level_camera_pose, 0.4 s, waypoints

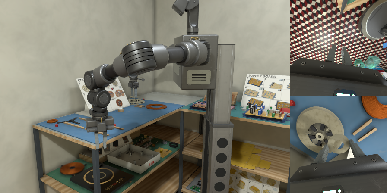R -99 388 1958, 1 100 0, 43 -1 -90, 66. L -190 399 916, 0 100 0, 94 0 34, 20. Base. Camera 1312, 0 20 98, 100 1 0
R475597740501600500543499410066 L453600479500600500594500534020 B500500500

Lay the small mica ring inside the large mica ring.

R474602757500600500538500407057
